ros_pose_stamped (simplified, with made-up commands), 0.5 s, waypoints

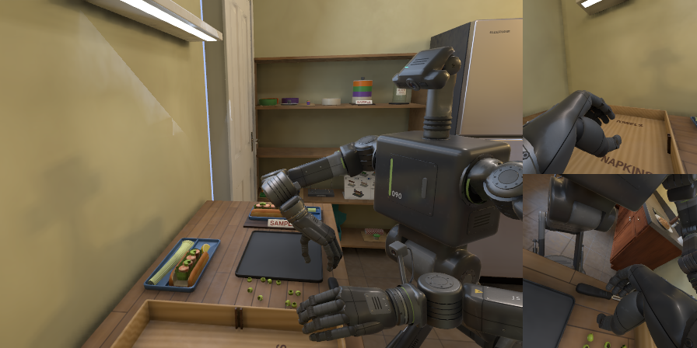R 326 -42 958, -2 -3 -100, -75 66 -1, 44, tips 15 17 124, 21 76 125, 4 76 125, -12 77 122, -27 79 109. L 488 182 1003, 58 -58 -57, -79 -22 -58, 29, tips 15 -25 125, 21 -69 126, 4 -69 125, -12 -70 121, -27 -72 109. Base. Camera 761 615 1404, -37 -89 -26, -92 39 -2
right_pose: {position: {x: 0.3264, y: -0.0423, z: 0.9583}, orientation: {x: 0.409, y: -0.912, z: 0.011, w: 0.016}}
right_gripper: {position: 0.0442}
right_thumb: {thumb_x: 0.0147, thumb_y: 0.0168, thumb_z: 0.1243}
right_index: {index_x: 0.0210, index_y: 0.0760, index_z: 0.1251}
right_middle: {middle_x: 0.0035, middle_y: 0.0761, middle_z: 0.1254}
right_ring: {ring_x: -0.0122, ring_y: 0.0770, ring_z: 0.1220}
right_little: {little_x: -0.0274, little_y: 0.0792, little_z: 0.1094}
left_pose: {position: {x: 0.4881, y: 0.1825, z: 1.0027}, orientation: {x: 0.629, y: -0.625, z: 0.462, w: 0.000}}
left_gripper: {position: 0.0293}
left_thumb: {thumb_x: 0.0149, thumb_y: -0.0247, thumb_z: 0.1246}
left_index: {index_x: 0.0208, index_y: -0.0692, index_z: 0.1255}
left_middle: {middle_x: 0.0044, middle_y: -0.0688, middle_z: 0.1254}
left_ring: {ring_x: -0.0124, ring_y: -0.0697, ring_z: 0.1212}
left_little: {little_x: -0.0269, little_y: -0.0719, little_z: 0.1092}
base: {forward: 0.0000, left: 0.0000, turn_left: 0.000}

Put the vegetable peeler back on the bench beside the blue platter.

right_pose: {position: {x: 0.2927, y: -0.0088, z: 0.9511}, orientation: {x: 0.547, y: -0.837, z: 0.006, w: 0.008}}
right_thumb: {thumb_x: 0.0150, thumb_y: 0.0163, thumb_z: 0.1244}
right_index: {index_x: 0.0210, index_y: 0.0754, index_z: 0.1251}
right_ring: {ring_x: -0.0122, ring_y: 0.0769, ring_z: 0.1220}
left_pose: {position: {x: 0.4880, y: 0.1826, z: 1.0027}, orientation: {x: 0.629, y: -0.625, z: 0.462, w: 0.001}}
left_gripper: {position: 0.0294}
left_thumb: {thumb_x: 0.0148, thumb_y: -0.0248, thumb_z: 0.1246}
left_middle: {middle_x: 0.0044, middle_y: -0.0685, middle_z: 0.1254}
left_ring: {ring_x: -0.0124, ring_y: -0.0688, ring_z: 0.1212}
left_little: {little_x: -0.0270, little_y: -0.0720, little_z: 0.1092}
base: {forward: 0.0002, left: 0.0002, turn_left: 0.000}
